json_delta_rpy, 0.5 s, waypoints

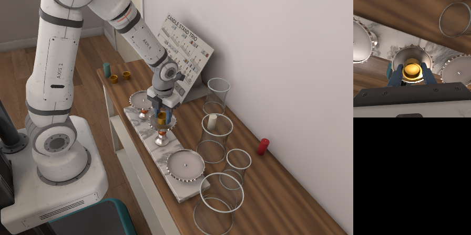R 425 42 167, 0 0 -100, 44 -90 0, 41. Base. Camera 117 -595 865, 36 62 -70, 89 -45 6

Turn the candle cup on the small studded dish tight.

{"arm": {"position": {"x": 0.0, "y": 0.2, "z": 0.9}, "rotation": {"roll": 0.0, "pitch": 0.0, "yaw": -4.6}, "grip": 0.51}}
